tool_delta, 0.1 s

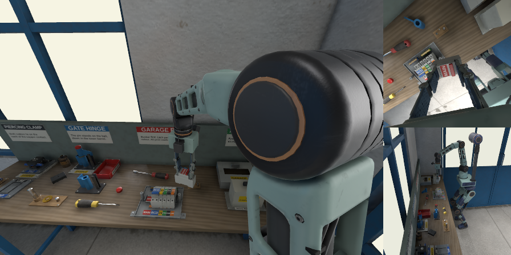R -27 425 421, 1 100 -1, 93 -1 -37, 44. Base. Camera 1504, 0 46 89, 100 0 0

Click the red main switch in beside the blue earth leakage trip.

R483442498501500540489 B500500500
